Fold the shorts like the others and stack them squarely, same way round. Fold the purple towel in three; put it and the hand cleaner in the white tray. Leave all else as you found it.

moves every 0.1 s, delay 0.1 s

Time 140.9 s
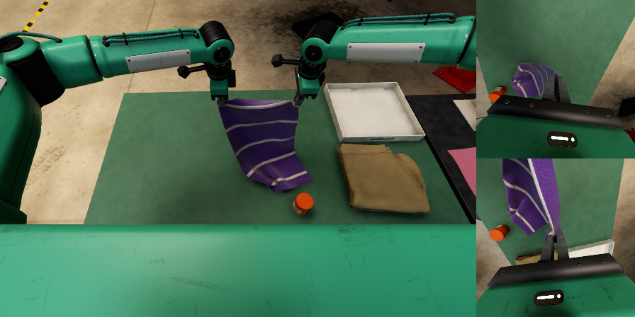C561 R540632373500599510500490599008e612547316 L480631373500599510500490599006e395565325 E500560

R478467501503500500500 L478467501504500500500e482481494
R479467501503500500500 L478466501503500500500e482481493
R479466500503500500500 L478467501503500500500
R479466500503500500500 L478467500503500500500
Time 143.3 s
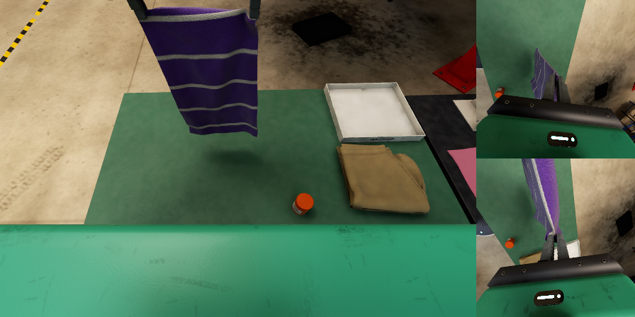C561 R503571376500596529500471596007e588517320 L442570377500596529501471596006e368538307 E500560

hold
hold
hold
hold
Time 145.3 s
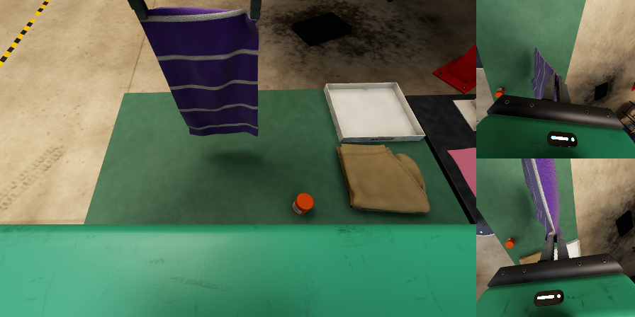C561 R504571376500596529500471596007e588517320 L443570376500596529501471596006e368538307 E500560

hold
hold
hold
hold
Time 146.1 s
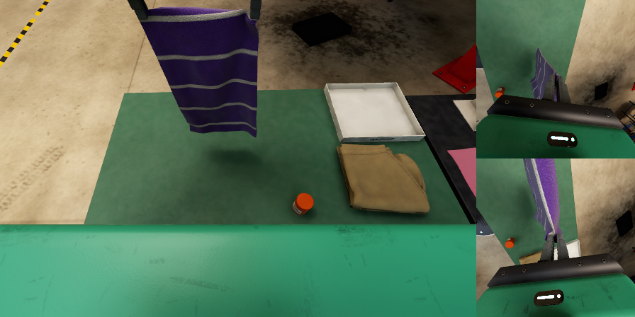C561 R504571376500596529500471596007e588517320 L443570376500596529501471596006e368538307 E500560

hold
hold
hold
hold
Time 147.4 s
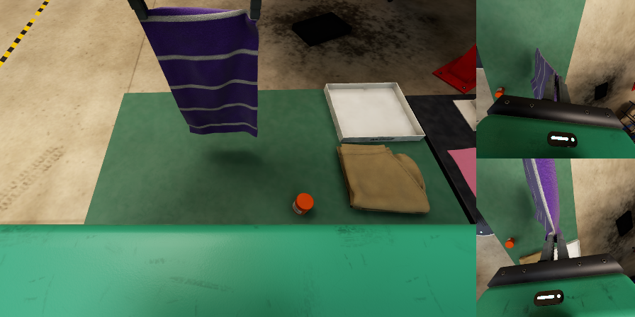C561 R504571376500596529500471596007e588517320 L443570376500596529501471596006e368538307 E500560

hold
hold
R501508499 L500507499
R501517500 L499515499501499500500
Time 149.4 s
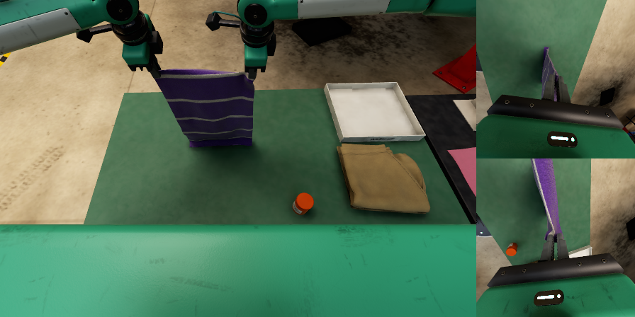C561 R504607366500597525498475597008e591533324 L442604366500597525499475597006e362552303 E500560

R502507474497500500500 L500506473
R502507473 L501506473498499501500
R502507473498500500500 L501506473497499501500e495499495
R502507474497500499500 L500506474497500500500
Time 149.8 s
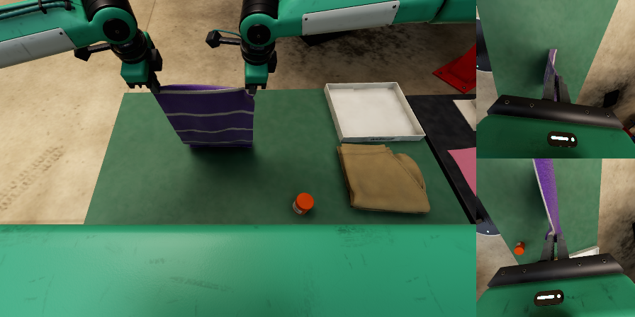C561 R504610356499598522498478598008e593533324 L442607355500598521498479598006e359553300 E500560

R501505475497500499500 L500504475498500500500
R500502476498500500500e500498500 L500502477498500500500
R501501477498500500500 L500500477497500501500
R501501478497500500500 L501500477497500501500
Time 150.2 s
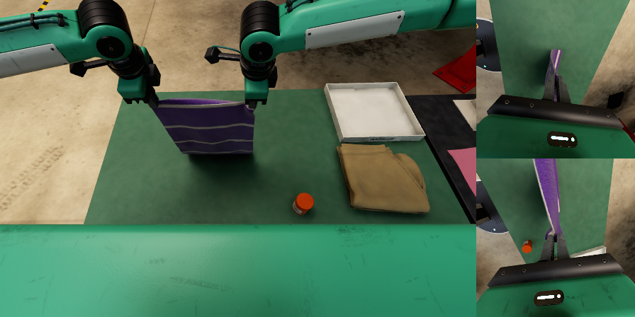C561 R504612346500598518498482598008e594533324 L442609345500598518498482598006e356554297 E500560

R501501477497500500500 L501501478498500500500
R501500479498500500500 L500500480498500500500
R501500487 L500500486
hold
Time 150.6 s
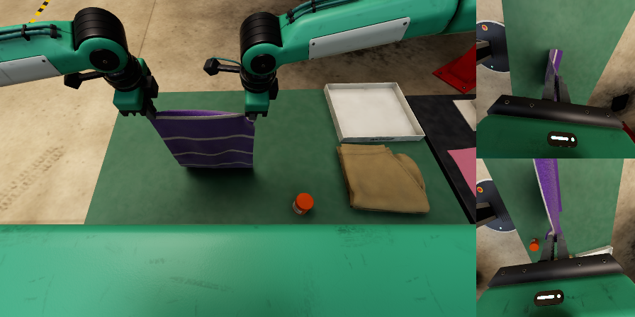C561 R504613338499599516498484599008e594534324 L441610338500599516498484599006e354554295 E500560

R502500499
hold
hold
hold
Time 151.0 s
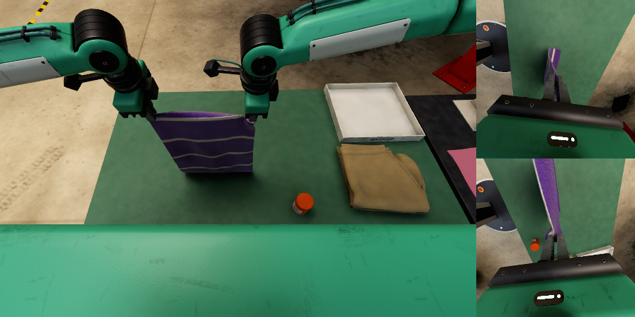C561 R504613338500599515498485599008e594534323 L441610337500599515498485599006e354554295 E500560

hold
hold
hold
hold
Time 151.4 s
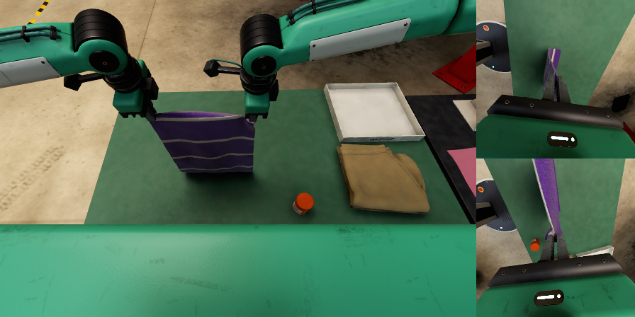C561 R504613338500599515498485599008e594534324 L441610337500599515498485599006e354554295 E500560

hold
hold
hold
hold
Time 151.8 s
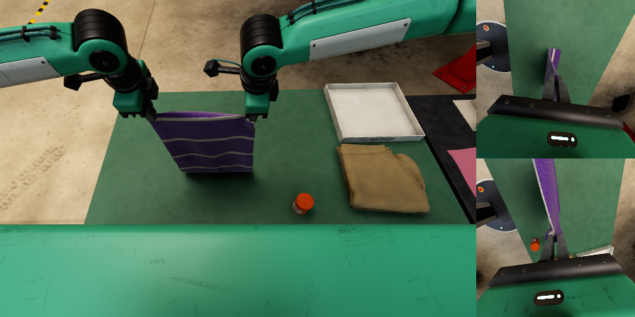C561 R504613338500599515498485599008e594534324 L441610337500599515498485599006e354554295 E500560

hold
hold
hold
hold
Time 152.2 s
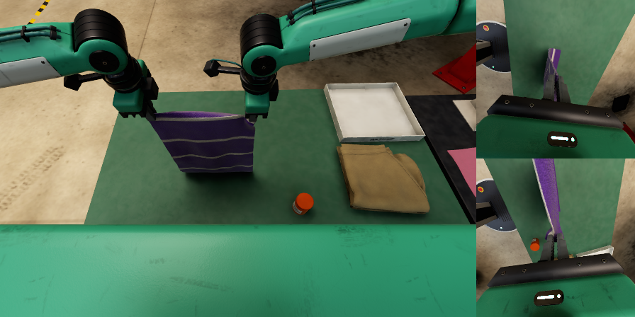C561 R504613338500599515498485599008e594534324 L441610337500599515498485599006e354554295 E500560

hold
hold
hold
hold
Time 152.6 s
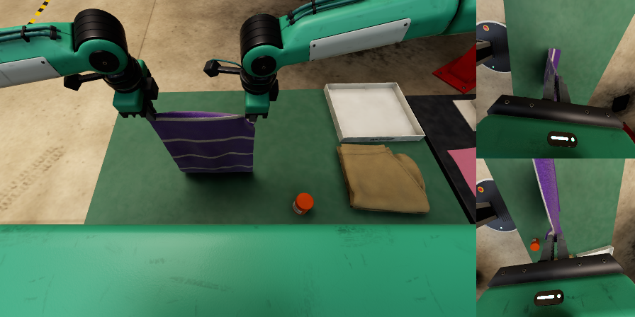C561 R504613338500599515498485599008e594534324 L441610337500599515498485599006e354554295 E500560

hold
hold
hold
hold
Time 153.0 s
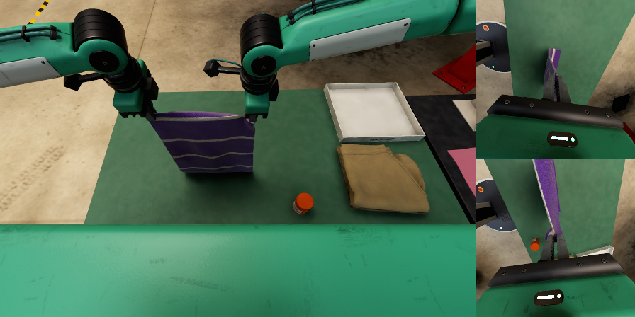C561 R504613338500599515498485599008e594534324 L441610337500599515498485599006e354554295 E500560

hold
R501509490499500500500 L501509490499500500500
R501520482498500500500 L501520481498500500500
R501525478497500500500e494513504 L500524478498500500500
R501524478 L500524479498500500500
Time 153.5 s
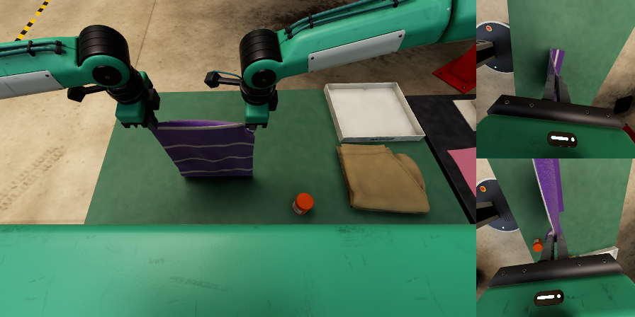C561 R504620333500599513498487599008e593537325 L442617331500599513499487599006e353558294 E500560

R501524478498500499500 L500524479497500500500
R501524478498500500500 L501523478
R501523479498500500500 L501522479498500501500
R501520480498500500500 L501520480498500501500
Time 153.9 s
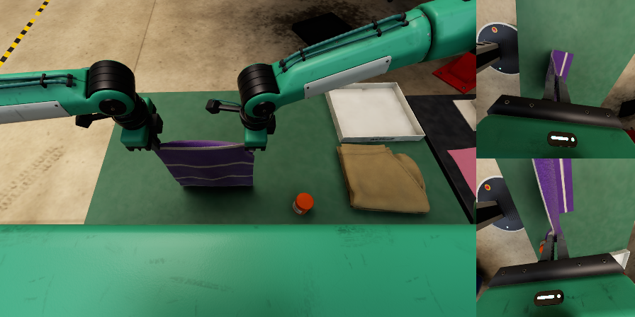C561 R504631324500600510498490600008e591544326 L442627323500600510498490599006e352563292 E500560

R501518481498500500500 L501518481498500500500
R501519481498500500500 L500518480498500500500e498506497
R501519481498500500500 L500519480498500500500
R501519480498500500500e495511503 L500519481498500500500
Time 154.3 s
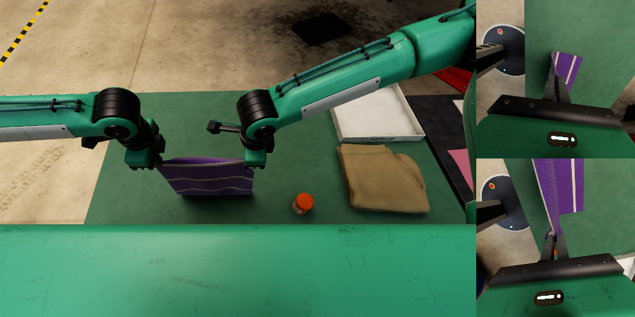C561 R504639316500600507499493600008e590550328 L441636315500600507499493600006e352566291 E500560

R501518480498500500500 L501518481498500500500
R501519480498500500500 L501518480498500500500
R501520481 L500519480
R501519481498500500500 L500519480498500501500
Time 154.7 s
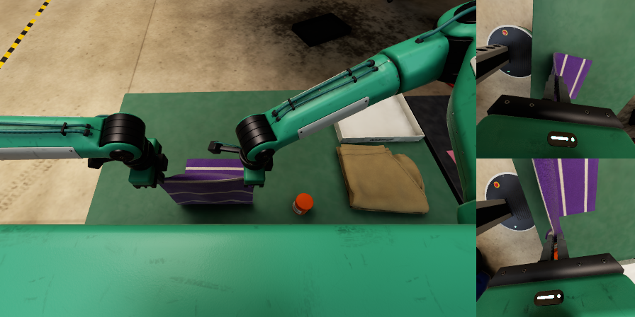C561 R504648308500600504499496600008e587557329 L441645307500600504499496600006e351571289 E500560

R501519480498500500500 L501520480498500501500
R501521479498500500500 L501521479497500500500
R501521478497500500500 L501521478497500500500
R501521478497500500500 L500521478498500500500
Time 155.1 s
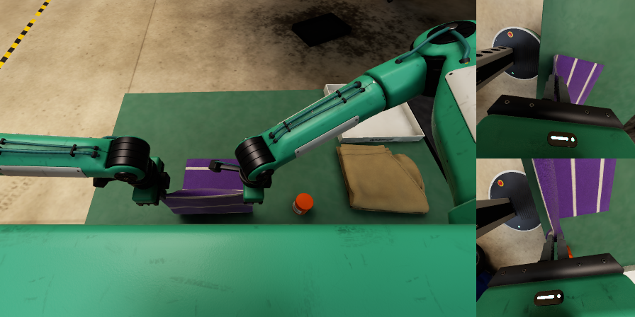C561 R504657299500600500499500600008e584566329 L441655298500600500498500600006e352577288 E500560

R501521479497500500500 L500521478498500500500
R501521478e492518500 L500522479497500500500
R502522478498500500500 L501522479497500500500
R501520480497500500500 L501520480497500500500
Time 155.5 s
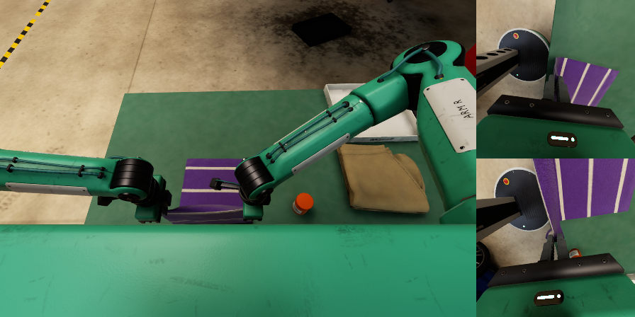C561 R504666290500600497499503600008e581574329 L441664289500600496498504600006e352583285 E500560

R501512487 L501511487e502504501
L501503494
hold
hold
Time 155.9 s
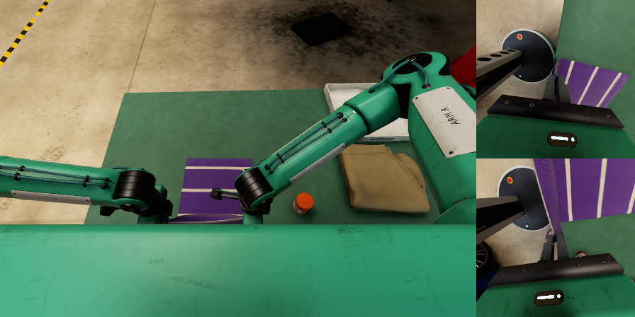C561 R504669287500600495499505600008e580577328 L441667286501600495499505600006e353584286 E500560

hold
hold
R501499500 L500499500
hold
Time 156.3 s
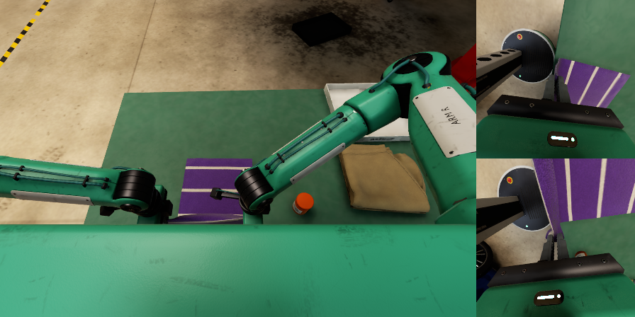C561 R504669287500600495499505600008e580577328 L441667286501600495499505600006e353584285 E500560

L500500500
hold
hold
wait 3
R501505495 L501504495
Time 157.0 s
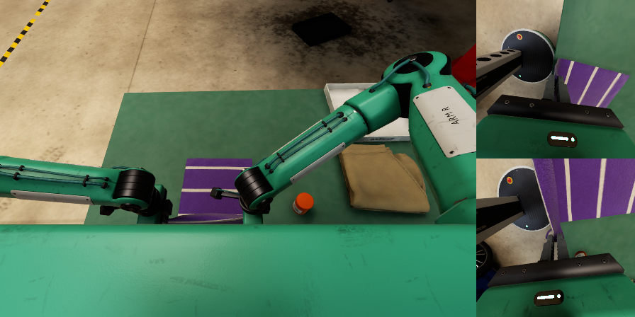C561 R504669288500600495499505600008e580577328 L441667287501600495499505600006e352584285 E500560

R502511490499500500500 L501510491499500501500
R502513488498500499500 L501513489498501500500
R502513488498501500500 L501513490498501500500
R502514491499501500500 L501514493
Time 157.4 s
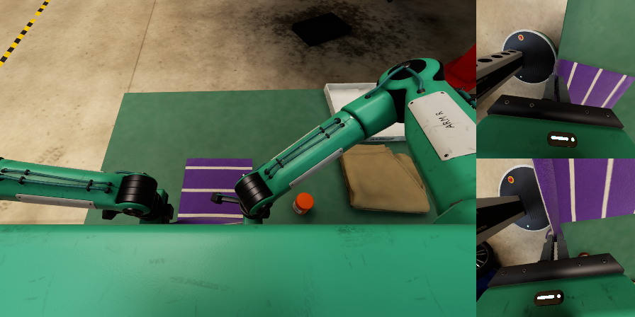C561 R504674284500600493499507600008e579582327 L441671283501600493499507600006e353587285 E500560

R502515495 L502515497499501500500
R502514502 L502515503
R502513508 L502513509
R502512511 L502511512
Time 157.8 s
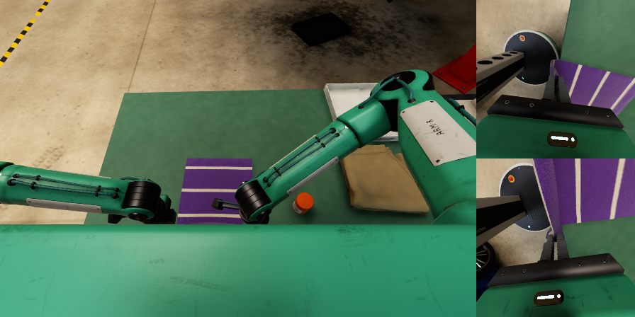C561 R505680284500600492500508600008e580586326 L442678284501600492500508600006e355590286 E500560

R502511511 L501511512
R502511511 L501512511
R502511511 L501512511
R502511512 L501511511501500501500
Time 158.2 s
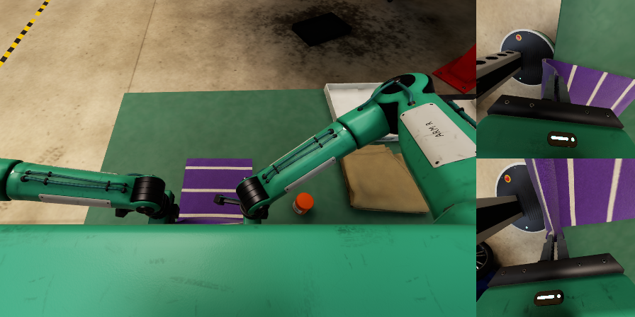C561 R505685289500600492500508600008e580587325 L442684289501600492500508600006e357592288 E500560

R501511512e499500500 L501511512
R501511511e498501500 L501511512501500500500
R501511511501500500500e498501500 L500511512
R501511511 L500511511501500500500
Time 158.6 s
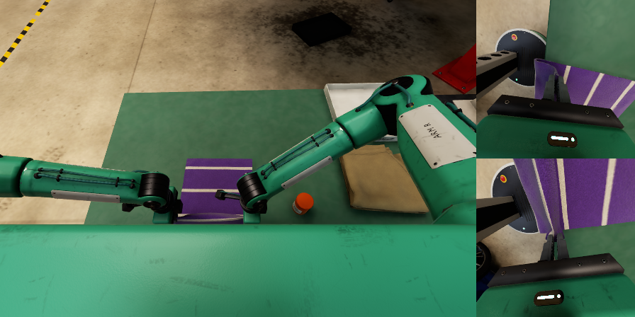C561 R505691294500600492500508600008e580588325 L442689294500600493500507600006e359593289 E500560

R501510511501500500500 L500511511
R502511512 L501512511
R501511512501500500500 L501511512501500500500
R501511513502500500500 L500511513502500500500
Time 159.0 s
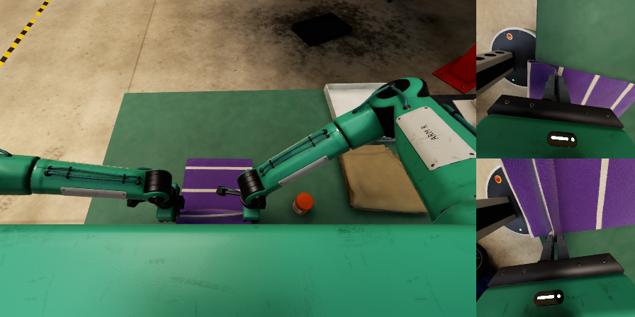C561 R505696299500600493500507600008e579589325 L443695300500600493500507600006e362595291 E500560

R501511514e503510496 L500512514
R501512515502500500500e507516492 L501513514502500500500e508503508
R502512514503500500500e505513493 L501512514503500500500
R502511514504500500500 L500510514504500501500
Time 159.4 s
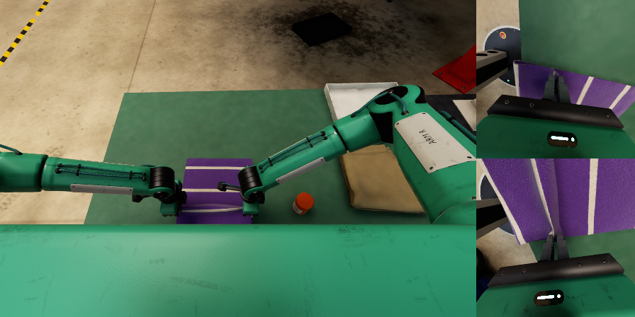C561 R505701306500600496500504600008e581594322 L443700306501600496500504600006e365597293 E500560

R501509512504500500500 L500509512503500501500
R501505507 L500505507502500500500
R501501502 L500501502
hold
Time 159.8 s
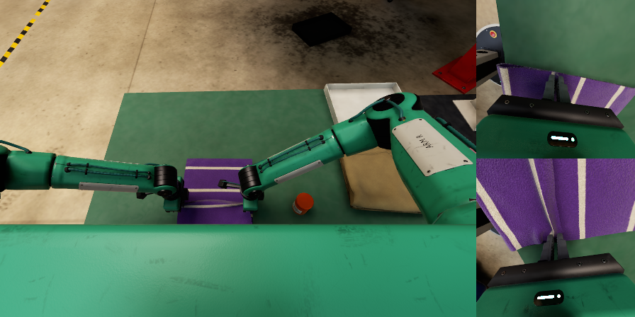C561 R505705310500600500500500600008e580596322 L443704311500600500500500600006e366598294 E500560

hold
R502500500 L501500502
R503500500 L502500506
R504500500 L503500508
R504500499 L503500507
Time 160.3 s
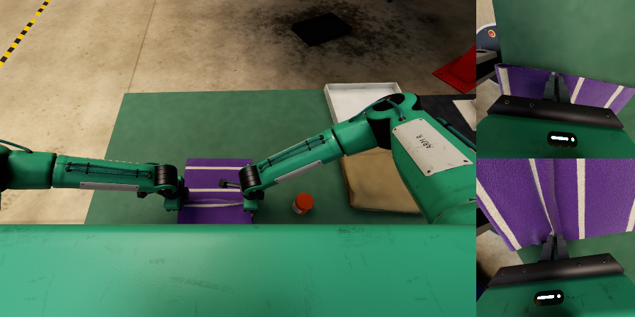C561 R505705310500600500500500600008e581596322 L443704313500600500500500600006e367598295 E500560

hold
L501499501
R501499499
hold
R501499500500500500508 L500499499500500500510
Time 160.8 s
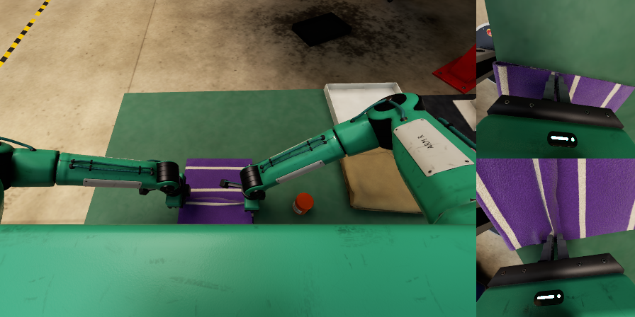C561 R506705310500600500500500600008e581596321 L444704314500600500500500600006e367598295 E500560

R501500503 L500500502
R501501506500500500513 L500501506500500501522
R500501506 L501500507
R500500506500500500512 L501499506501500500512
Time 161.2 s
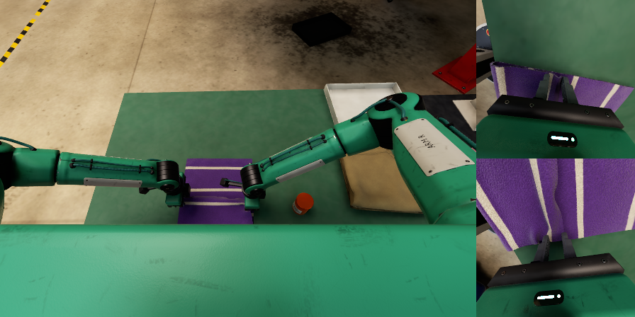C561 R506705312500600500500500600028e581595322 L443705316500600500500500600028e368598296 E500560

R500499504 L501499504
R500498501 L500498501500500500500
R501491501 L501491500
R501482503 L501482502
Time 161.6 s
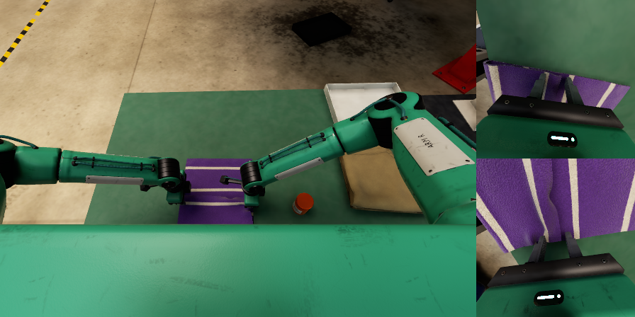C561 R506705314500600499500501600040e581594322 L443704318500600500500500600040e368598296 E500560

R501471510 L501471507
R501466515e505476508 L501466511
R500476511e503482506 L501476509
R500491503e500492503 L500491503
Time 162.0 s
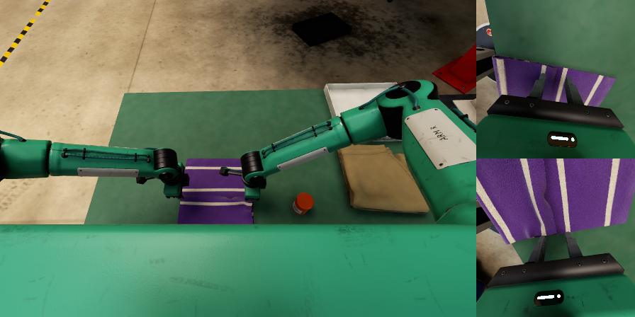C561 R506693319500600500500500600040e583586325 L444692322500600500500500600040e365592297 E500560

hold
hold
R501501516501500500497 L501501515500500500497
R501502533501500500495 L502502532e513497514
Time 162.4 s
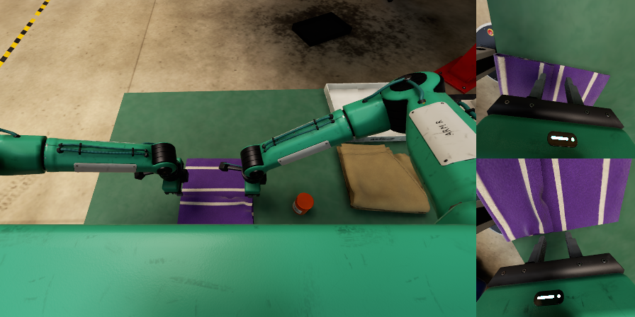C561 R506692320500600500500500600038e583585325 L443691322500600500500500600040e366591298 E500560

R500502541 L502502540
R500502541 L502502541500500500495
R500502539 L501502539
R500501538500500500495e490501502 L501500538
